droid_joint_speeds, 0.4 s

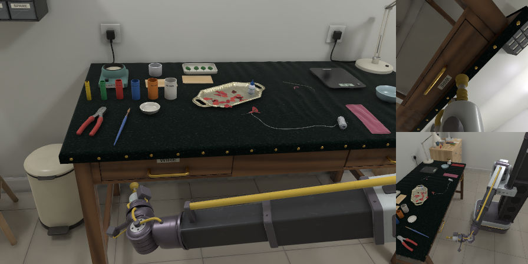R joints -75 71 176 163 -94 -67 -34, 446 772 60, 99 14 -7, -7 79 60, 40. Torso joints 483. Camera -288 722 695, 84 -14 -53, -14 -99 4

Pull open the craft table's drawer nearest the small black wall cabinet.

[0.14, -0.06, 0.065, 0.065, -0.13, -0.20, 0.37, 0.00, 0.000]
